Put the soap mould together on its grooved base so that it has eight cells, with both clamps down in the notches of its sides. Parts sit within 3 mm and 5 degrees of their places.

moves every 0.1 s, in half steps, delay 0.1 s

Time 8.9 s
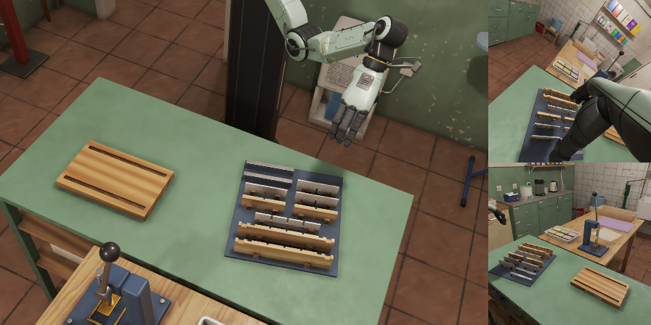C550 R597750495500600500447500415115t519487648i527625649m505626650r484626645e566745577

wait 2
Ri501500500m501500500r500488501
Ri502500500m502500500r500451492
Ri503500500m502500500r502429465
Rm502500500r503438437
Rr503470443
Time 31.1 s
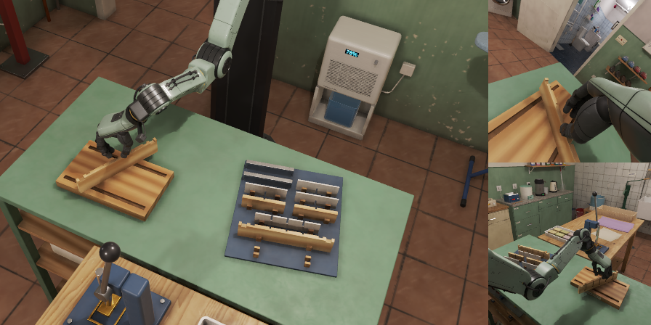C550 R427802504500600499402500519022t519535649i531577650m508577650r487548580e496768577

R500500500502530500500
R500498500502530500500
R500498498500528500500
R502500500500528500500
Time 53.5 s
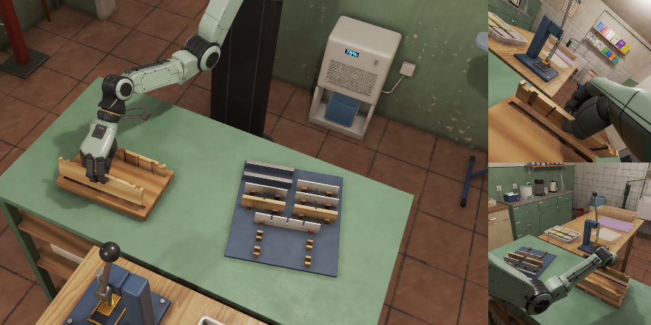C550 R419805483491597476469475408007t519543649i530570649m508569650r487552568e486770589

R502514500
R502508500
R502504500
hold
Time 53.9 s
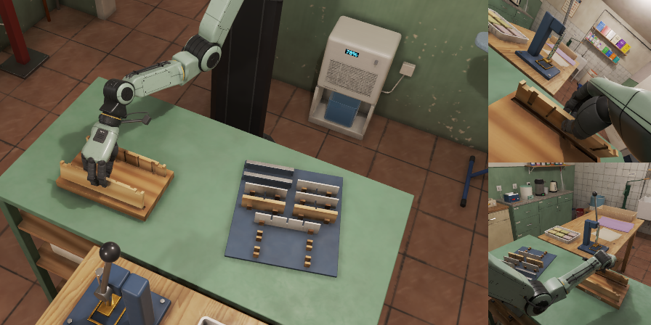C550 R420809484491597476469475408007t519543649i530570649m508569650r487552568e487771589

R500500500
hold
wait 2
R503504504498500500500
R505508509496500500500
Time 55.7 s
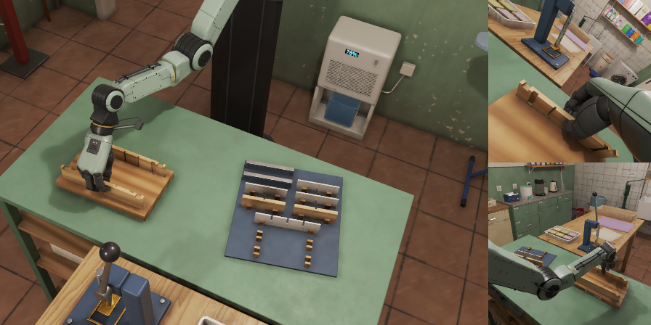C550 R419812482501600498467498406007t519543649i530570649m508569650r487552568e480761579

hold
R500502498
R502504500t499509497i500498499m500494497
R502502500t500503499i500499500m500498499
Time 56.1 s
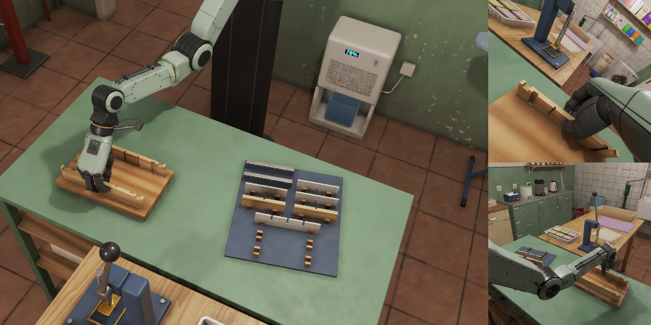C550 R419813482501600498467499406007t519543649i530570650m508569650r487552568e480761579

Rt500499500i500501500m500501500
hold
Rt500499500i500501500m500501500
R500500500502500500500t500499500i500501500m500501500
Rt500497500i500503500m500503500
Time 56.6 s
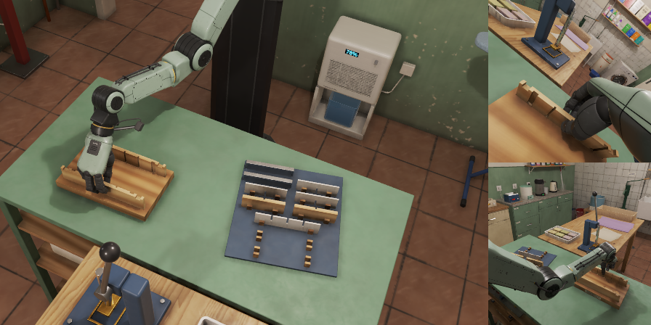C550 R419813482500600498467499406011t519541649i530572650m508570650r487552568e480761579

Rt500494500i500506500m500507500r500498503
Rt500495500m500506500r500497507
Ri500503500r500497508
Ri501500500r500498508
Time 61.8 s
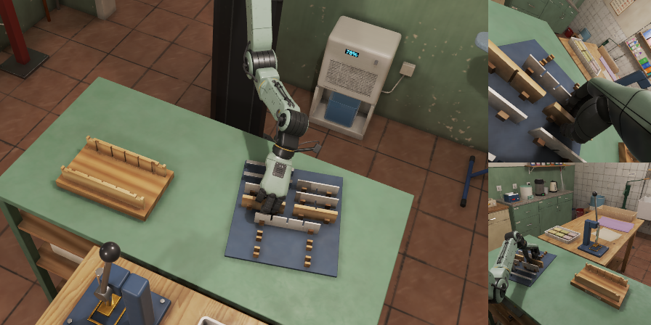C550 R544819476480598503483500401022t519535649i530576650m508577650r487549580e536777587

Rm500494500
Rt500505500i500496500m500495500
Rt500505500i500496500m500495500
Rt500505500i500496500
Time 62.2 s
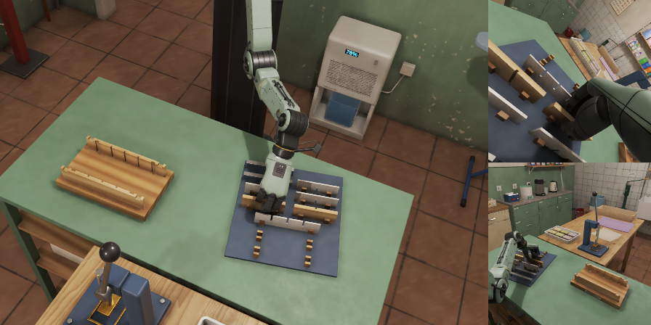C550 R544819476480598503483500401012t519541649i530572650m508571650r487549580e536777587

Rt500499500i500496500m500499500
R500498500t501504499i500500499m500498499r500500499
R500494500t501508497i500499499m499496498r500500497
R500480500t501512496i499498498r500500496
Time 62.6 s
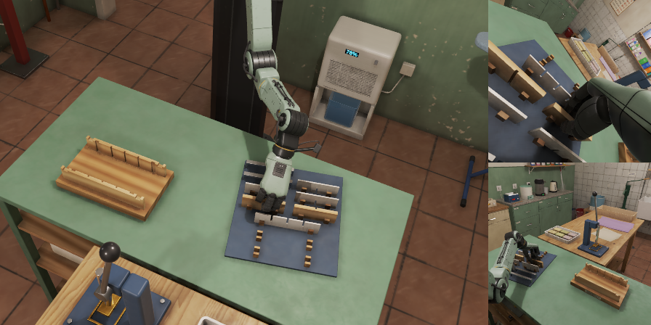C550 R544818476480598503483500401009t520541649i531570650m508570650r487549579e536777587

R500462500i499497499m499495498
R500446500i499496499m500494497r500500497
R500442500r500500497
R500454500r500500497
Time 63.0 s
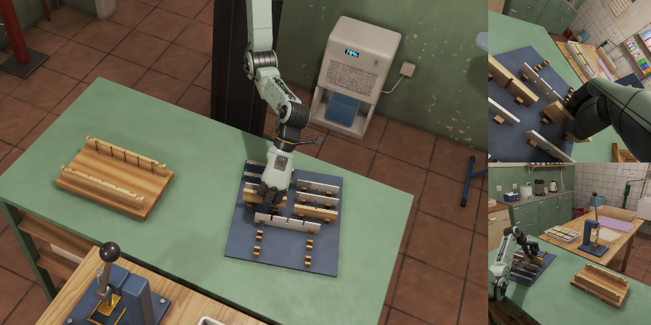C550 R544809476480598503483499401008t520543648i530571650m508570650r487549575e536777586

R500472500r500501497
R500486500t500509498r500501497
hold
Rr500501497
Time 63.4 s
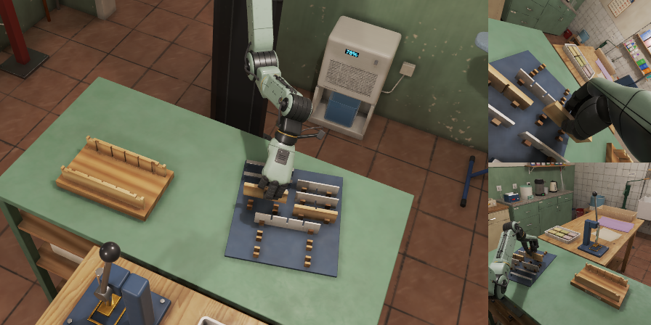C550 R544804476480598503483500401008t520543648i530570650m508569650r487550571e536776584

hold
R498500500
R486496502500494500500r500501498
R469494506498486502500
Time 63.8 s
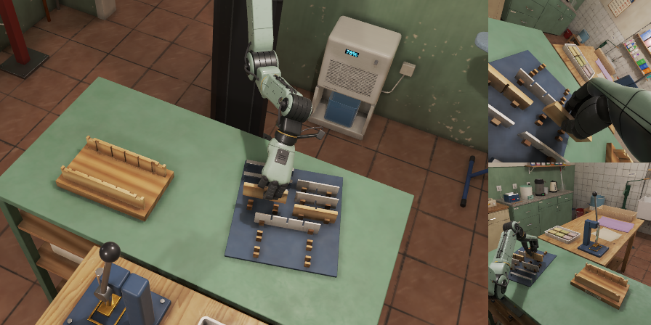C550 R543804476480598503484500401008t520543649i530570650m508569650r487550569e536776584

R448490512494478501500
R432486516494472499500
R421484517494468499500
R415484516494468499500
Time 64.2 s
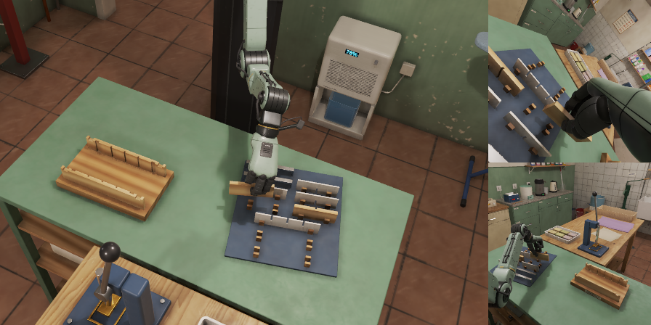C550 R531801479479598496502496400008t520543649i530570650m508569650r487551567e530779589

R415486516492466499500
R418484514492466499500
R415486516494466497500
R415486516494466497500
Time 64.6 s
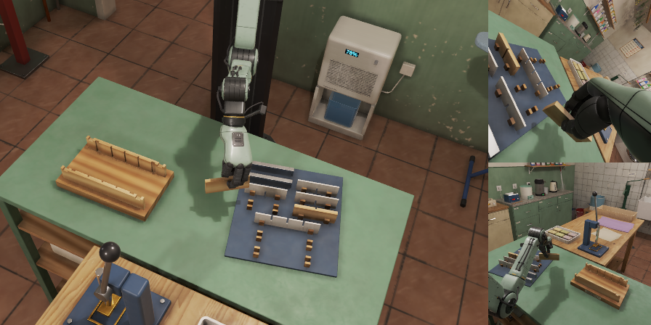C550 R513798482482597485528490405008t520543649i530570650m508569650r487551567e521781595

R415488516494468497500
R416492514494468497500
R416498514494466497500
R414500514495466495500
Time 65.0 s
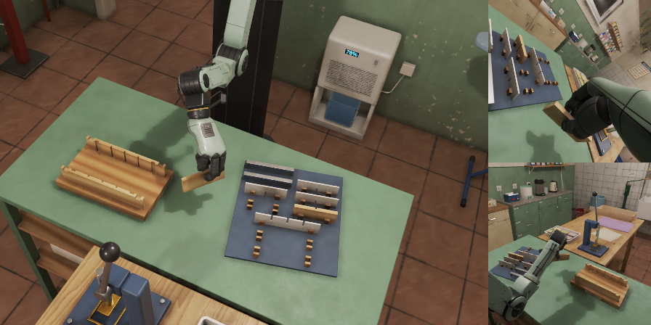C550 R494796485490597476551485416008t520543649i530570650m508569650r487551567e511780594

R414500514495466495500
R414500514497466496500
R416500514497466496500
R416500514497468496500
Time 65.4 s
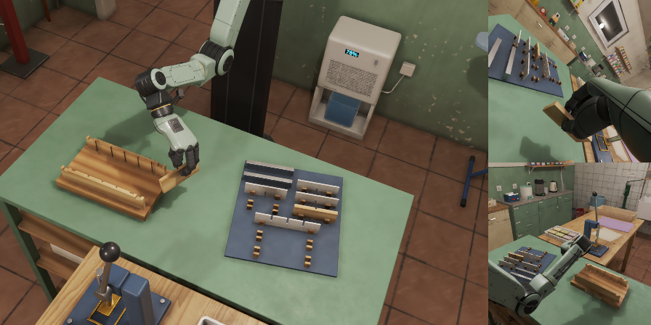C550 R476796488500596471571479433008t520543649i530570650m508569650r487551567e498775590

R418500514497468494500
R420498512497468494500
R428498511499472496500
R436500510498476498500
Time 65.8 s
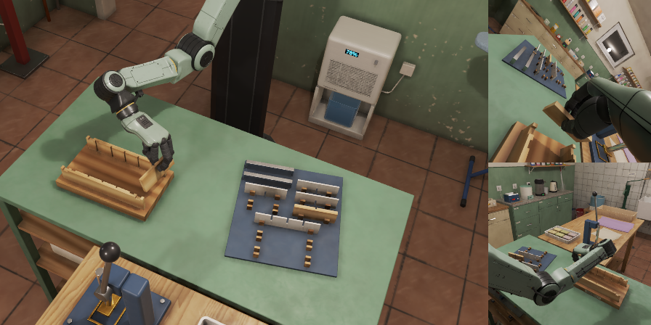C550 R458796491512594469584473453008t520543649i530570650m508569650r487551567e482765582

R449504508498480498500
R465506506500486498500
R481510504500492500500
R492512501
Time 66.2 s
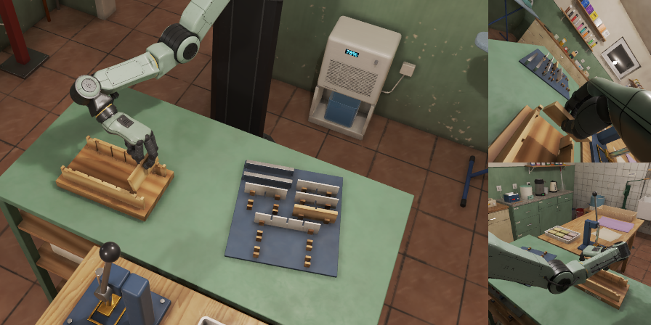C550 R448797493519593470589471466008t520543649i530570650m508569650r487551567e470753577

R496510500502500500500
R500506500502500500500
hold
hold
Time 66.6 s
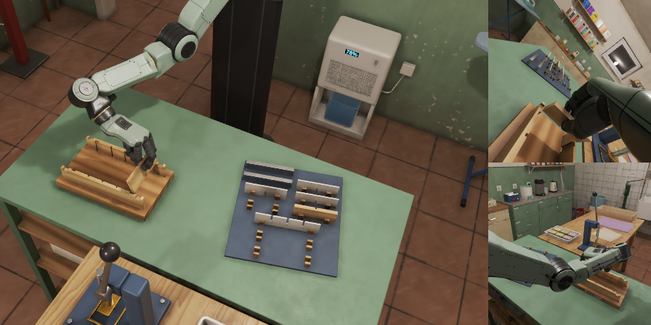C550 R448799493519594470589471466008t520543649i530570650m508569650r487551567e468751576

R500500500
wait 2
R498502502501500504500
R496506503501502506500
R496506503
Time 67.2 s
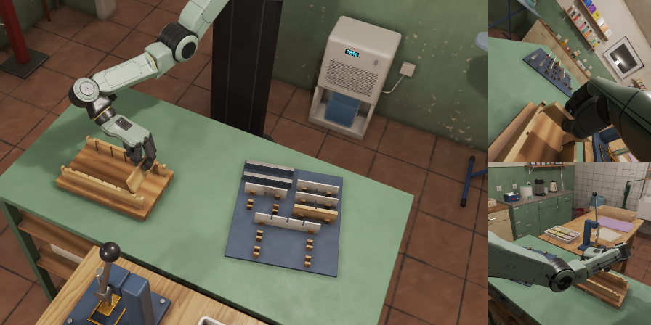C550 R447800493517594471590473466008t520543649i530570650m508569650r487551567e469751576

R494506503t499509497
R492506501500498500500
R494506499
R498504500500498504500
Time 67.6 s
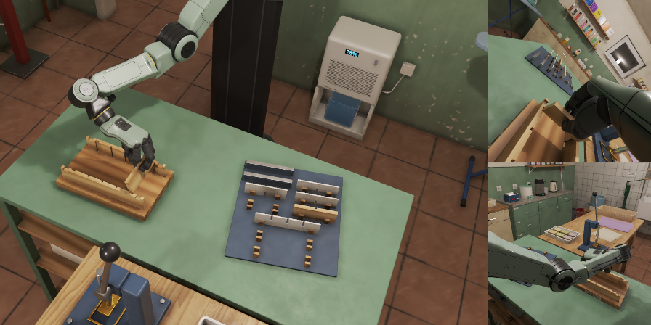C550 R446801493517594471590474466008t519543649i530570650m508569650r487551567e468751576

R504504500501496510500
R512504499506498521500
R517502496509500527500
R517502494509500525500
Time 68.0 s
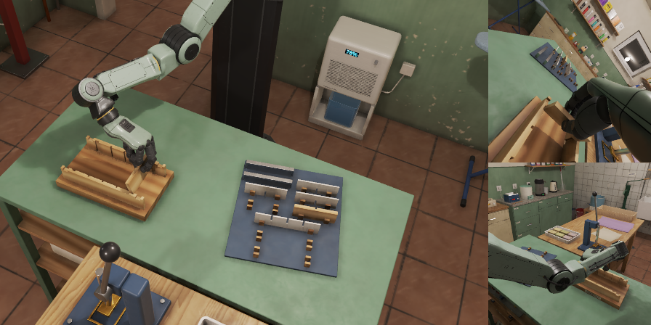C550 R447802493506596474593485467008t519543649i530570650m508569650r487551567e471753576

R513500496509500521500
R508502497506500513500
R504502499503500506500
hold
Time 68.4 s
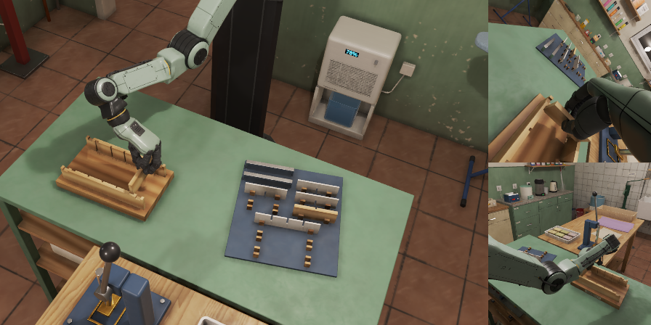C550 R449803493493598479594499466008t519543649i530570650m508569650r487551567e477757575

hold
hold
R500508500498498504500
R502518502497498506500
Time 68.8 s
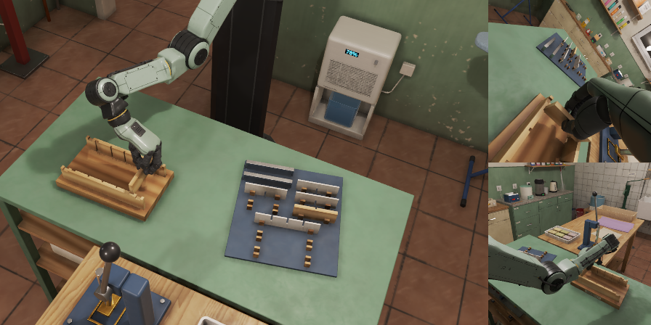C550 R449803493492598479594500466008t519543649i530570650m508569650r487551567e477757575

R502528502
R500532500
R500534500
R500530500
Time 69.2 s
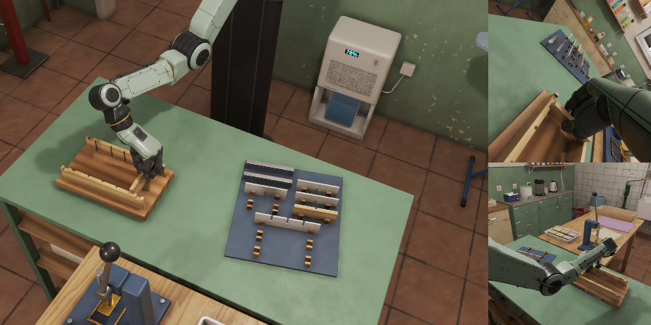C550 R449809493491597478594502467008t519543649i530570650m508569650r487551567e479758576

R500520500
R500510500t500507498i500497499m500496499
Rt500502500i500499500m500499500
Rt500499500i500501500m500501500
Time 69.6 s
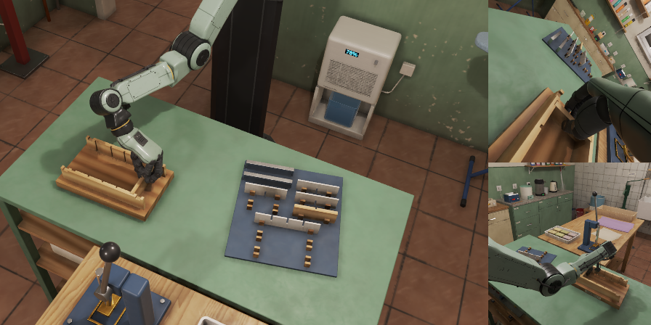C550 R449813493491597478594502467008t519543649i530570650m508569650r487551567e479759576

hold
Rt500499500i500501500
Rt500499500i500501500m500501500
Rt500497500i500503500m500503500
Rt500494500i500505500m500507500r500499504
Rt500495500m500505500r500497507
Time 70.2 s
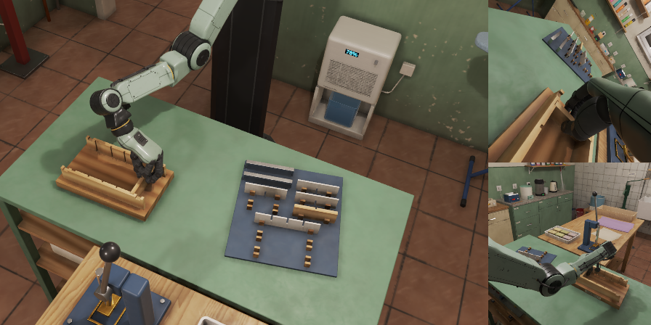C550 R449813493491597478594502467014t519540649i530573650m508572650r487551567e479759576

Ri500502500r500498509
Rr500499507
Rr500500505
Rr500500503
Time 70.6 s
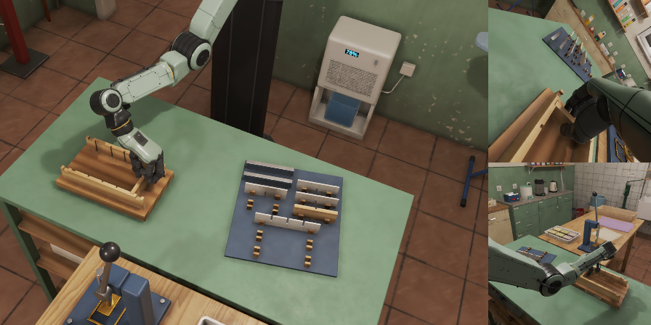C550 R449813493491597478594502467022t519536649i530576650m508576650r487549577e479759576

hold
Rr500500501
R500496500
R500480500
R504460500500502500500
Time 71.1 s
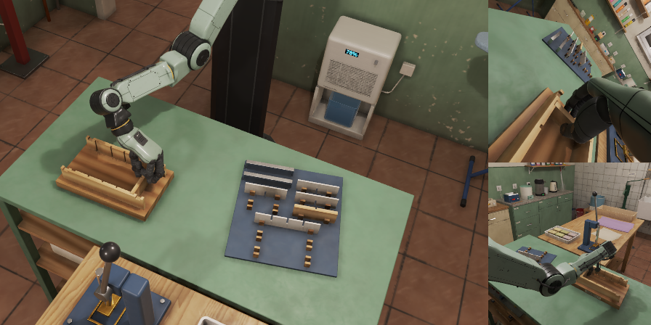C550 R449812493491597478594502467022t519535649i530576650m508576650r487549579e479759576

R527446495502508500500
R554444490504516499500
R580462486506524497500
R599484482507528495500
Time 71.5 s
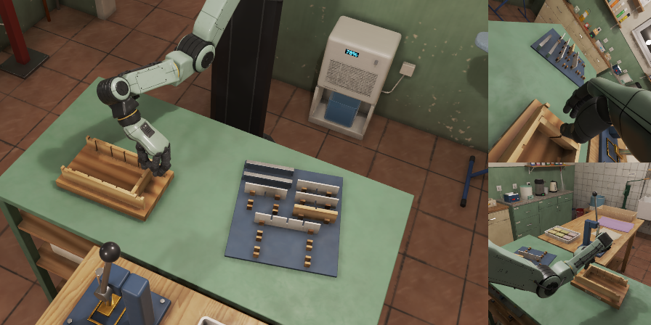C550 R456801491489598481591502459022t519535649i530576650m508576650r487549579e482761577

R607498481507532495500
R609500481507532495500
R607500481507532493500
R607500481505532493500
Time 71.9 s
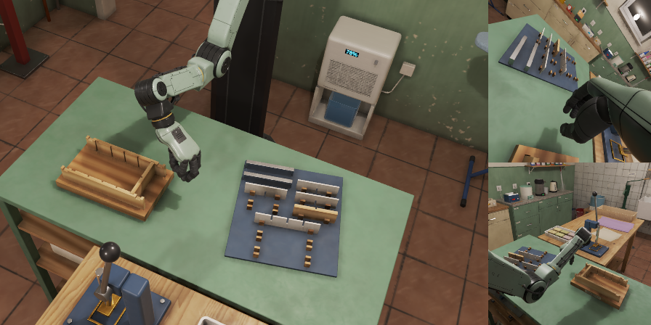C550 R480800487489599489579502438022t519535649i530576650m508576650r487549579e496769580

R607502481505530493500
R605500483505530493500
R605500483505532493500
R605502483503532492500
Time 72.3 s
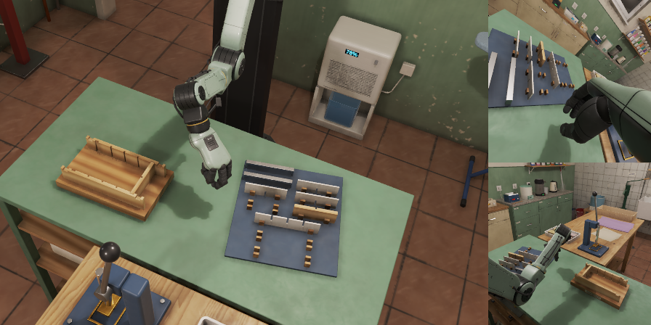C550 R503800483492600496561502421022t519535649i530576650m508576650r487549579e508774582

R605502481503532492500
R605504483503530492500
R603504482501530492500
R605506483501532492500
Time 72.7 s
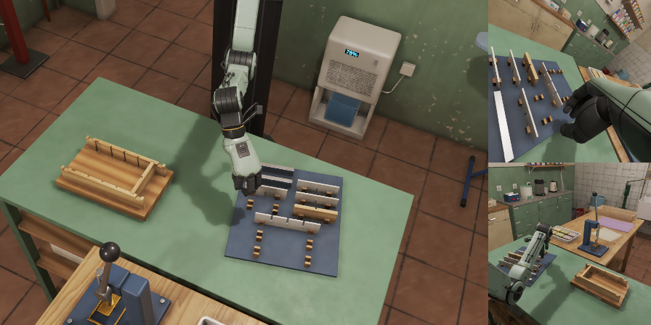C550 R527801479497600500540502409022t519535649i530576650m508576650r487549579e519776583

R605508483501532490500
R603510482499532490500
R603508482499530492500
R605508483499530492500
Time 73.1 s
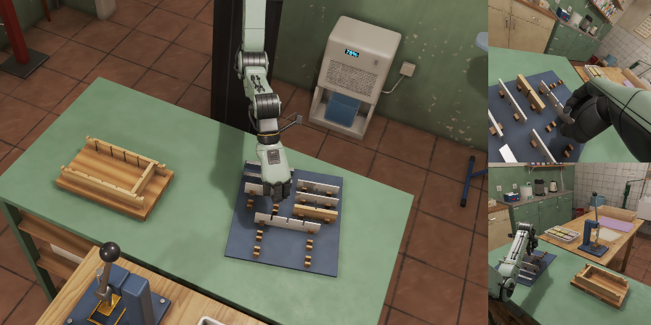C550 R550803475504600501517501401022t519535649i530576650m508576650r487549579e528776584

R605510485499532492500
R601512484499530492500
R590514487499526492500
R574518489497522494500
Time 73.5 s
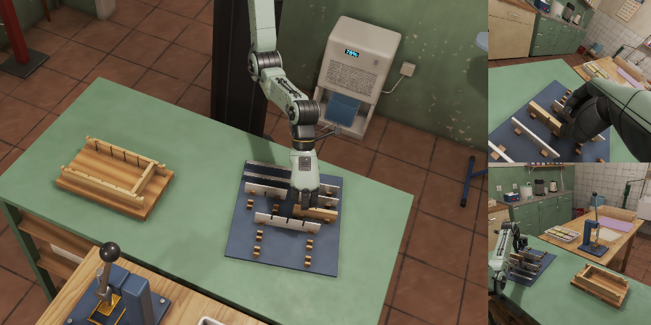C550 R573805471510599500494500400022t519535649i530576650m508576650r487549579e539774581

R547520494499516496500
R523518497499508496500
R508514499
R502508500
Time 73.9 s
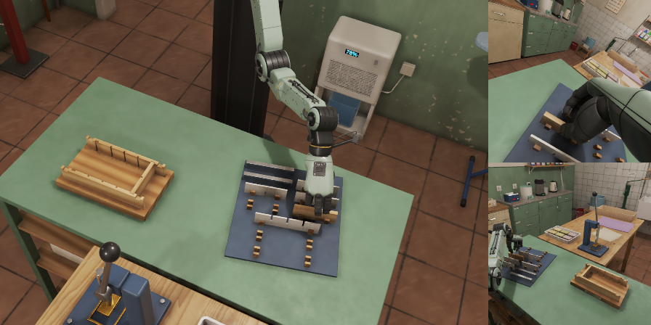C550 R582809470513599498484500401022t519535649i530576650m508576650r487549579e545772580

hold
hold
hold
R498514502
R498530502500502500500
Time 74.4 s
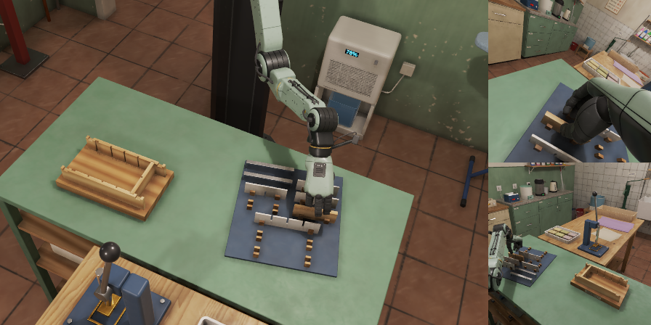C550 R583810470513599497484500401022t519535649i530576650m508576650r487549579e545772580

R498538500
R500534500500500500500
R500524500
R500512500
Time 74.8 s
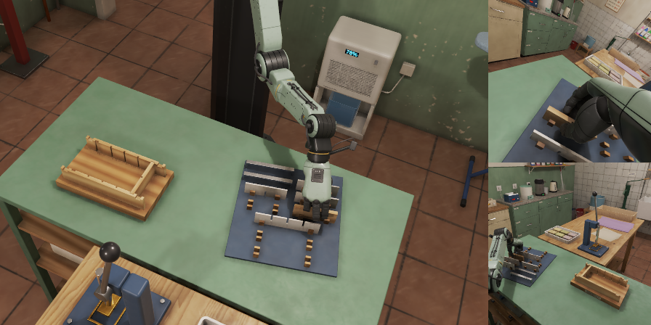C550 R582817470513599498483500401022t519535649i530576650m508576650r487549579e544773581

hold
hold
Rt501502500i500499500m500498500
Rt501506500i500496500m500495500
hold
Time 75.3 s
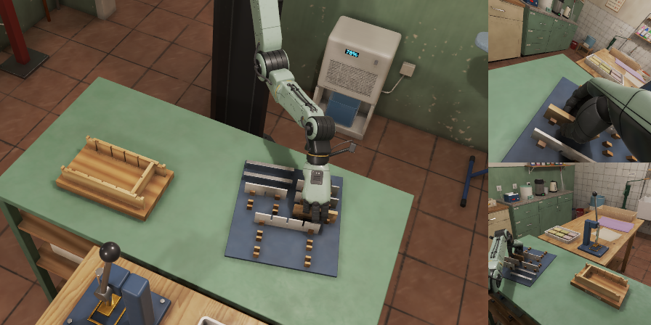C550 R582819470513599498483500401021t519536649i530576650m508576650r487549579e544773581

Rt500505500i500496500m500495500
Rt500505500i500495500m500495500
hold
Rt500501499i501500500m500499499
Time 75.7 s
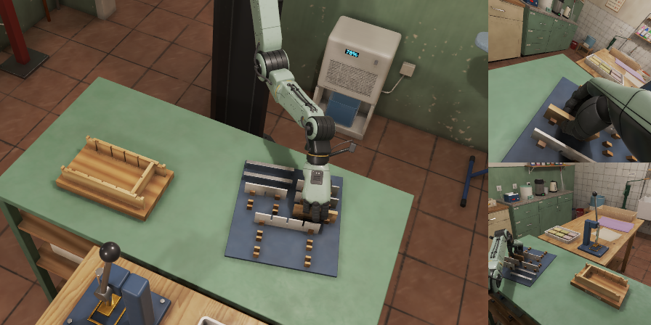C550 R582819470513599498483500401010t520542649i531571650m509571650r487549579e544773581

Rt500505498i500500499m499498498
R500496500t501509497i499498499m499496498r500500497
R500478500t501511497i499496499m499495498
R500460500i499496499r500500496
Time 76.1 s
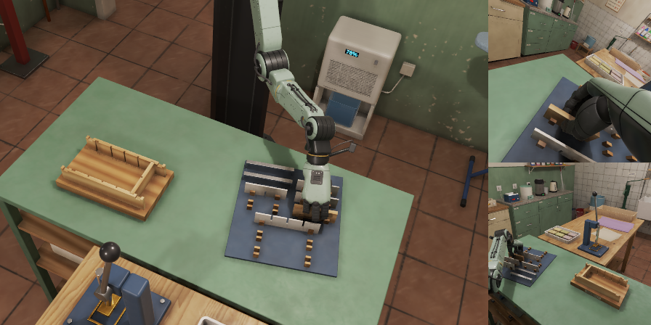C550 R582818470513599498483500401009t520543648i531571650m508570650r487549579e544773581

R500446500i499495498m500494497r500500497
R500442500r500500497
R500454500m500494498r500500497
R500472500r500501497
